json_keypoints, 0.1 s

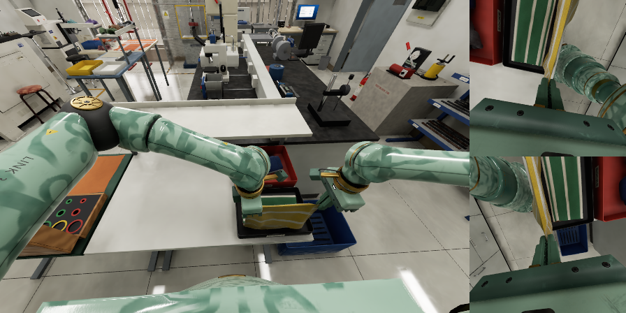R 312 -286 227, -1 11 -99, 100 0 -1, 3. L 313 -64 228, 0 -10 -100, -100 0 0, 3. Base. Head -3 48. Camera 111 -4 691, 67 -3 -74, -5 -100 0
{"right": {"points": [312.9, -298.9, 346.5, 300.5, -286.3, 227.2, 323.4, -286.3, 227.0]}, "left": {"points": [313.1, -51.9, 347.1, 301.3, -63.8, 227.8, 324.4, -63.7, 227.7]}, "base": [0.0, 0.0, 0.000], "head": [-0.051, 0.836]}

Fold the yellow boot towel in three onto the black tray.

{"right": {"points": [324.2, -298.7, 346.0, 310.7, -286.1, 226.8, 336.1, -286.0, 226.6]}, "left": {"points": [324.4, -51.6, 346.7, 311.2, -63.5, 227.4, 337.3, -63.5, 227.3]}, "head": [-0.054, 0.838]}
